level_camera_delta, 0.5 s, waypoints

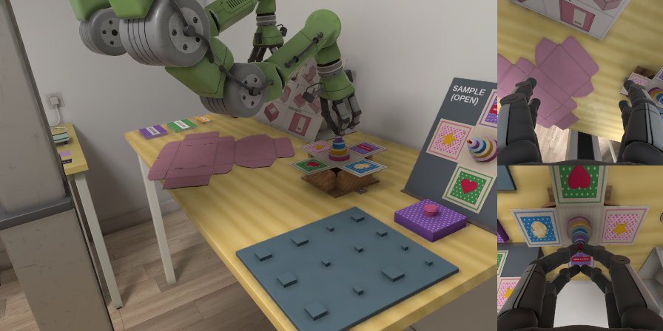R 214 326 960, 23 97 12, -46 0 89, 3, tips 19 -10 147, 18 10 147, -18 8 147, -18 -7 147. L 46 227 1222, 0 100 0, 73 0 -69, 126, tips 18 74 147, 18 -74 147, -18 -74 147, -18 74 147. Base. Camera 476, -4 39 92, 99 10 0

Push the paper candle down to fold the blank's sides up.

R500506500500500500497t500509497i500486495m500491495r500509495 L500500500500501500500 B500500500
